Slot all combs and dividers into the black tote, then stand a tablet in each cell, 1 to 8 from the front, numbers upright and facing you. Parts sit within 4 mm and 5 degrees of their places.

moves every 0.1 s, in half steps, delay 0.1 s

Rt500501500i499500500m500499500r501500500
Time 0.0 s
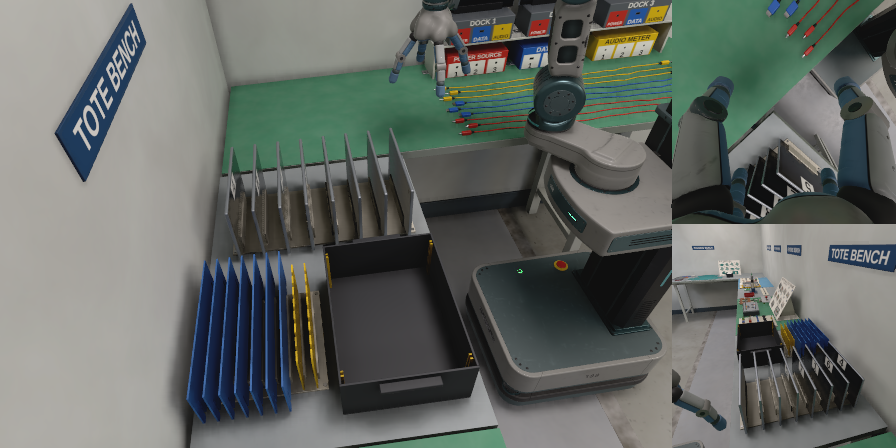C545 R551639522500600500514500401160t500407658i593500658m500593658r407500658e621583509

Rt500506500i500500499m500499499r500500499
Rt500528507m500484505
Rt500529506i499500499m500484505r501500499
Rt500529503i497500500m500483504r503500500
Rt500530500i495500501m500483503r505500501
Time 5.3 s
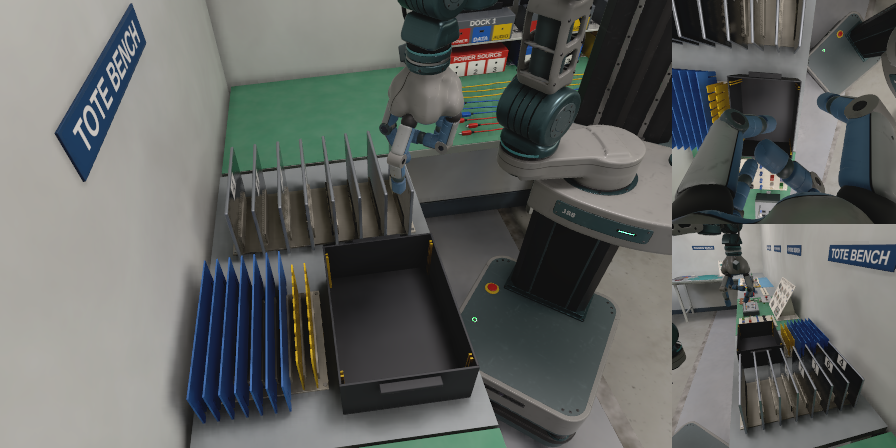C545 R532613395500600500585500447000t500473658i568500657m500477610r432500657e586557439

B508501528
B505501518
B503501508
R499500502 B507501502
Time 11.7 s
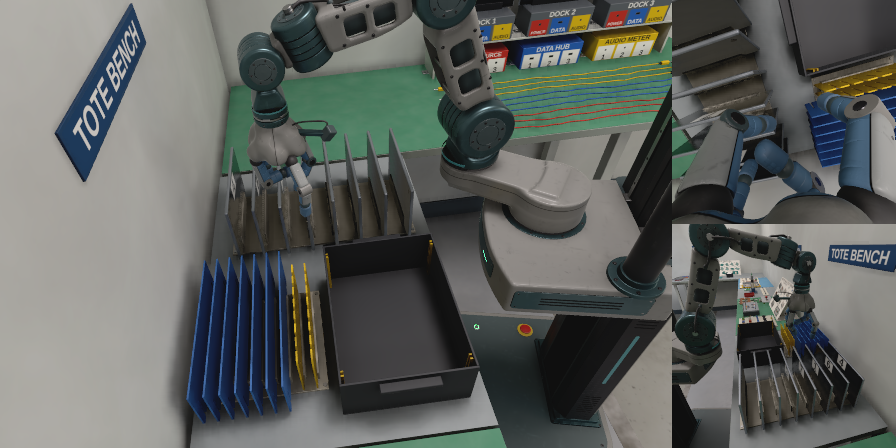C545 R469647412500600500415501448000t500473658i568500657m500477610r432500657e535562432

R510556362499540502500
R517552375500536500500e477514439
R523546389500534500500
R524538407499530502500
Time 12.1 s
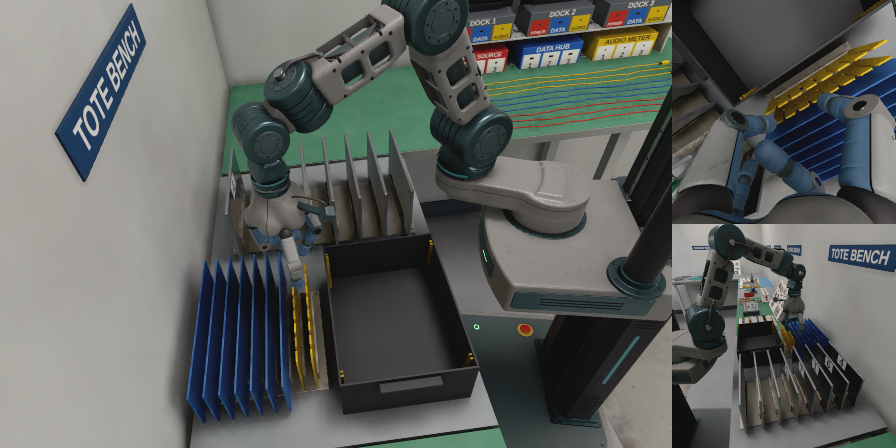C545 R472658385500600501404501473000t500473658i568500657m500477610r432500657e529565418

R524532424497524500500
R520524443497518500500
R514518463499512502500
R508508481500506500500
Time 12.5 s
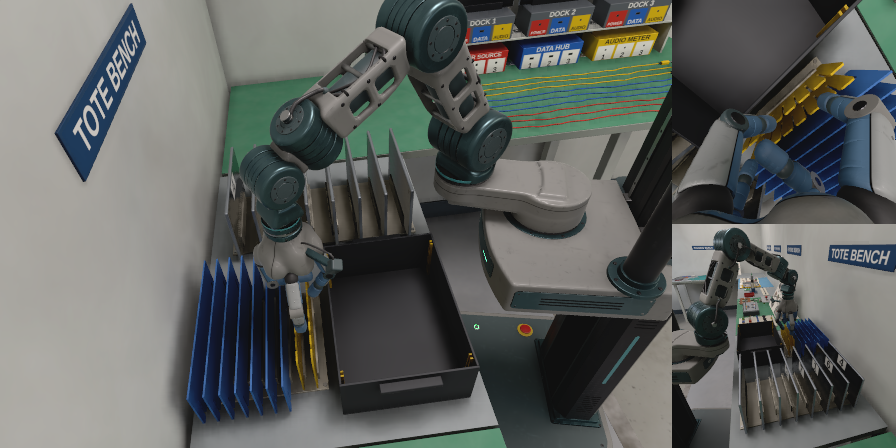C545 R476664372500600500401500487000t500473658i568500657m500477610r432500657e529566410

R505502493
R500500500
hold
hold
hold
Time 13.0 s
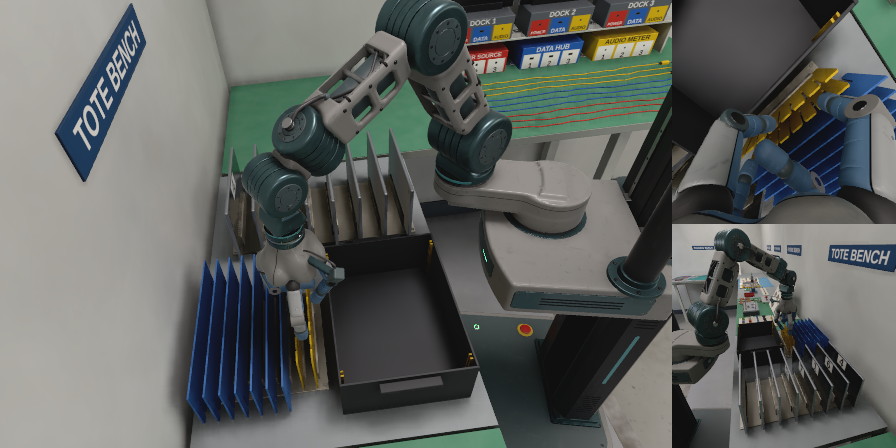C545 R477664371500600500401500488000t500473658i568500657m500477610r432500657e528566409

hold
hold
R500498503
hold
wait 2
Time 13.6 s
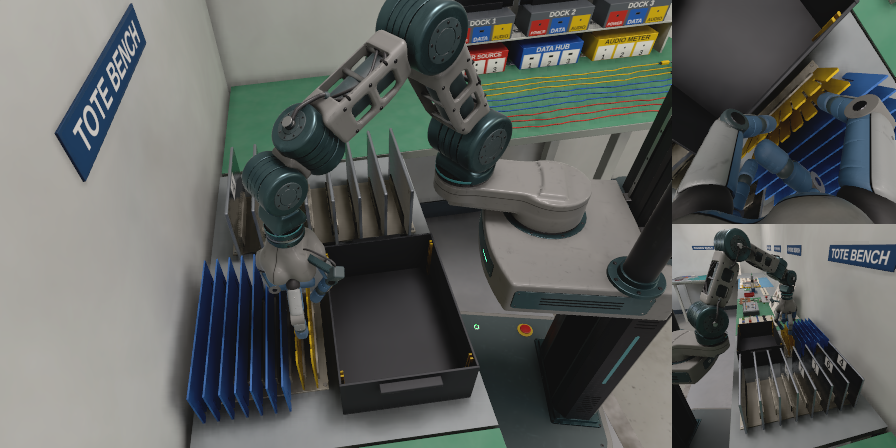C545 R477664372500600500401500488000t500473658i568500657m500477610r432500657e528566409

R498514499
R500528497
R500536497499500502500
R500534497
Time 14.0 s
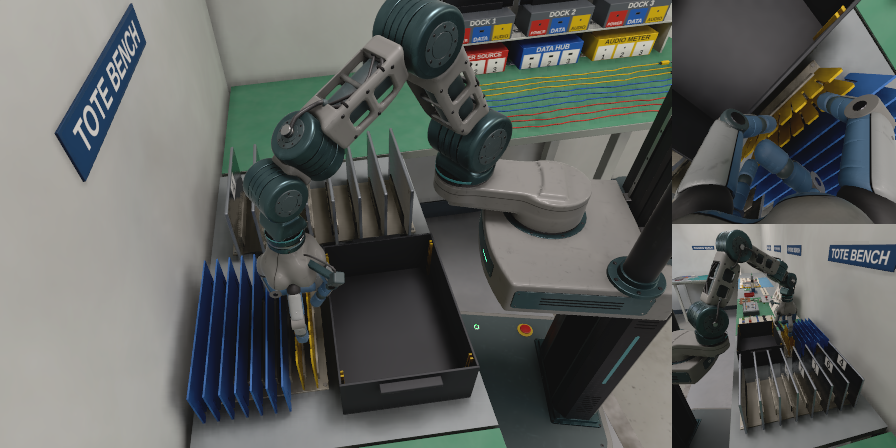C545 R477669371500600500401500488000t500473658i568500657m500477610r432500657e527567408

R498530499
R500528500
R500516500
hold
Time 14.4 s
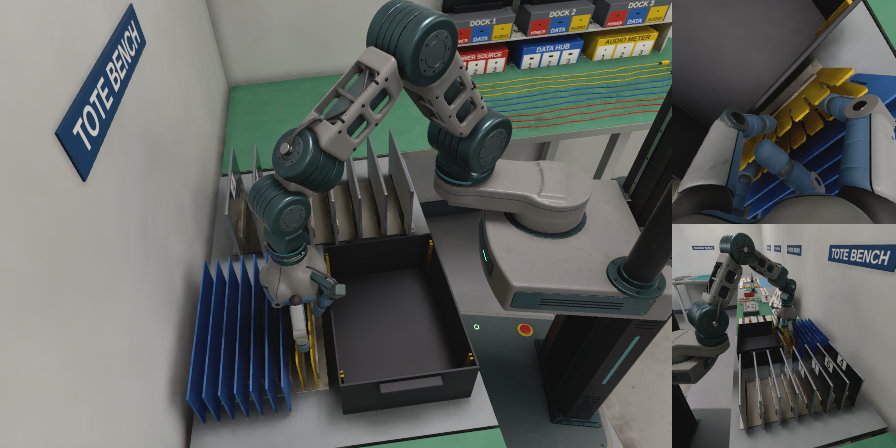C545 R477674371500600500401500488000t500474658i568500657m500477610r432500657e525569407

R500500500
Rt500500499
Rt500510499
Rt500512500
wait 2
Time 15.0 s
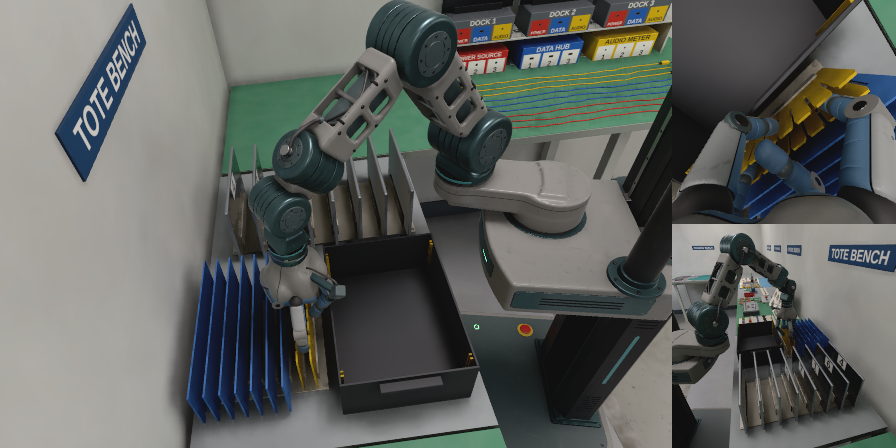C545 R477674371500600500401500488000t500481658i568500657m500477610r432500657e525569407

hold
hold
Ri501500500
Rr499500501
hold
Ri501500501
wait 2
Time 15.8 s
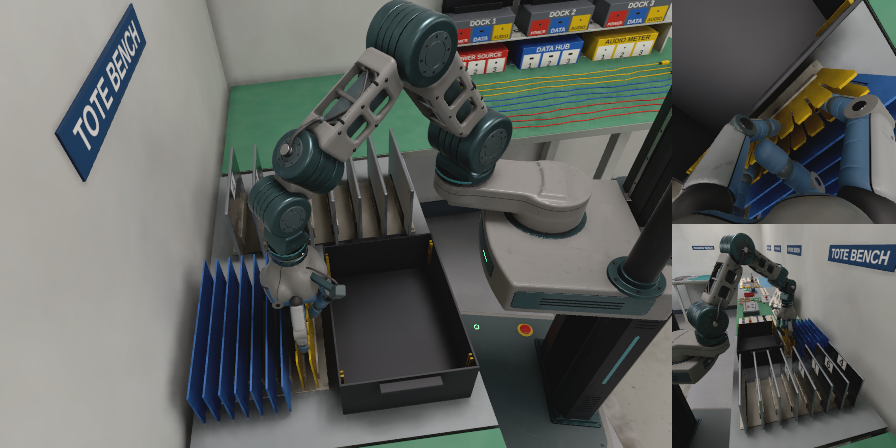C545 R477674371500600500401500488000t500481659i569500658m500477610r431500658e525569407

R500478500
R500452500
R504430501
R509420501
